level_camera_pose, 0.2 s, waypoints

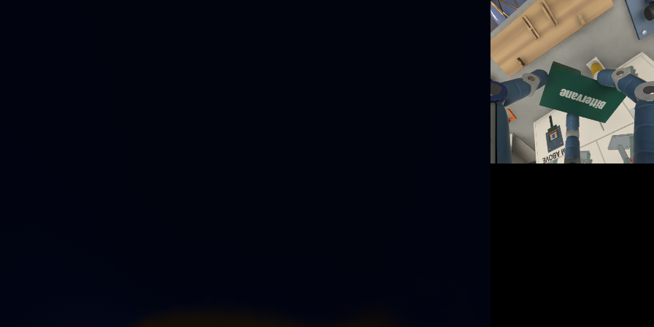R -133 256 640, -2 100 -7, -33 6 94, 65, tips 0 -39 146, 35 21 146, -36 21 147. Base. Camera 443, 1 50 86, 100 -2 0
R467564410498600493467506594065t500500500i500500500m500500500 B500500500

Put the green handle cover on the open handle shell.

R454564411497600493454505588050t500503499i492498498m508497498
